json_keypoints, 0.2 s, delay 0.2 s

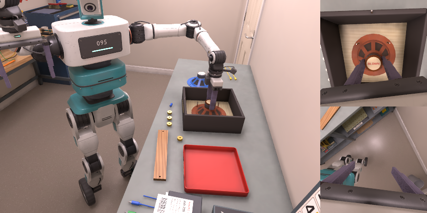R 297 -325 360, 0 0 -100, 0 -100 0, 128. L 470 428 77, 0 0 -100, 85 -52 0, 57. Base. Camera 1123 -366 717, -68 49 -55, 57 82 2
{"right": {"points": [297.1, -325.2, 480.3, 297.3, -251.2, 360.3, 297.0, -399.2, 360.3]}, "left": {"points": [469.7, 428.2, 197.4, 503.0, 407.9, 77.5, 437.1, 448.4, 77.3]}, "base": [0.0, 0.0, 0.000]}

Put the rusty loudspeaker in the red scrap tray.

{"right": {"points": [297.0, -325.1, 480.3, 297.2, -251.1, 360.3, 296.9, -399.1, 360.3]}, "left": {"points": [469.7, 428.2, 218.4, 498.8, 410.6, 98.5, 441.3, 445.8, 98.3]}, "base": [-0.3, 0.0, 0.000]}
